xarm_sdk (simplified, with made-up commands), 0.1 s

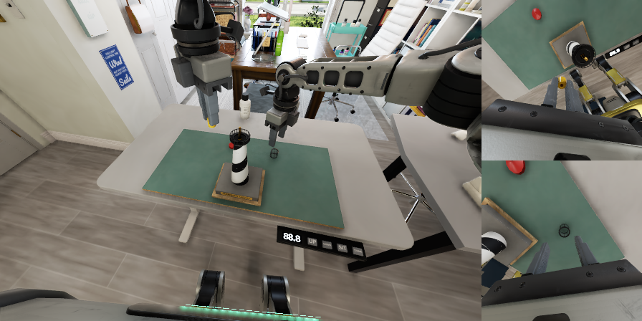R 543 -90 104, 0 0 -100, 80 -60 0, 50. L 409 89 272, 0 0 -100, -76 -64 0, 15. Base. Head 4 49. Camera 118 5 469, 65 5 -75, 7 -100 0
right.set_servo_cartesian([542.6, -89.7, 104.1, -179.9, 0.0, 53.4])
right.set_gripper_position(383)
left.set_servo_cartesian([408.7, 89.3, 272.1, 179.8, 0.0, -49.9])
left.set_gripper_position(119)
base.move(0.0, 0.0, 0.0)
head.move(3.9, 49.0)

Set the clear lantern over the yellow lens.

right.set_servo_cartesian([547.8, -93.3, 74.1, -180.3, -0.3, 54.9])
left.set_servo_cartesian([410.8, 57.4, 283.1, 179.8, -0.1, -49.8])
left.set_gripper_position(89)
base.move(-0.1, 0.0, 0.0)
head.move(4.0, 48.9)
